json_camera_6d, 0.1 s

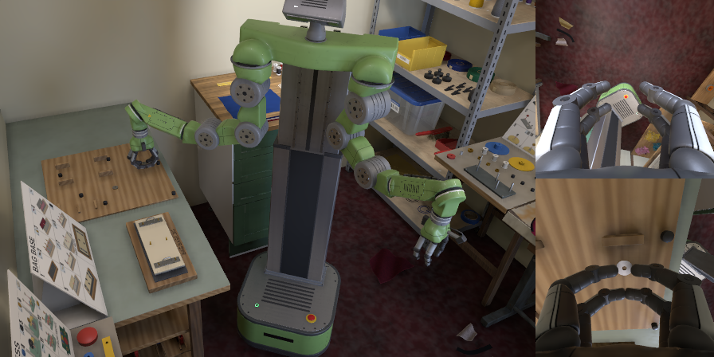R -511 -51 1973, -3 82 57, 92 -20 34, 14, tips 18 -15 130, 18 15 131, -18 6 130, -18 -6 130. L 512 244 1520, -4 80 60, -72 39 -58, 40, tips 18 28 147, 18 -28 146, -18 -28 146, -18 28 146. Base. Camera 2031, 4 -80 -60
{"right": {"position": [-0.511, -0.051, 1.973], "rotation": [-0.393, -0.532, 0.750, 0.919, -0.202, 0.339], "gripper": 0.014, "thumb": [0.018, -0.015, 0.130], "index": [0.018, 0.015, 0.131], "middle": [-0.018, 0.006, 0.130], "ring": [-0.018, -0.006, 0.130]}, "left": {"position": [0.512, 0.244, 1.520], "rotation": [0.694, 0.453, -0.560, -0.719, 0.390, -0.575], "gripper": 0.040, "thumb": [0.018, 0.028, 0.147], "index": [0.018, -0.028, 0.146], "middle": [-0.018, -0.028, 0.146], "ring": [-0.018, 0.028, 0.146]}, "base": [0.000, 0.000, 0.000]}

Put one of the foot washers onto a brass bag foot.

{"right": {"position": [-0.500, -0.047, 1.929], "rotation": [-0.377, -0.530, 0.759, 0.926, -0.199, 0.321], "gripper": 0.000, "thumb": [0.018, -0.013, 0.129], "index": [0.018, 0.013, 0.129], "middle": [-0.018, 0.004, 0.129], "ring": [-0.018, -0.004, 0.128]}, "left": {"position": [0.512, 0.244, 1.520], "rotation": [0.694, 0.455, -0.559, -0.719, 0.390, -0.575], "gripper": 0.040, "thumb": [0.018, 0.028, 0.147], "index": [0.018, -0.028, 0.146], "middle": [-0.018, -0.028, 0.146], "ring": [-0.018, 0.028, 0.146]}, "base": [0.000, 0.000, 0.000]}
